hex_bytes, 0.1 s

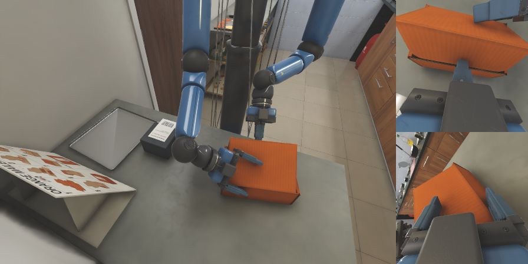R 151 504 281, 88 47 -13, -43 64 -64, 94. L 206 501 417, -11 67 -74, -99 0 14, 0. Base. Camera 610, -1 73 68, 100 2 0

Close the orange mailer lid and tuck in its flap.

7F17F68097FF80679800C7DA80781B800800800FFF800800800
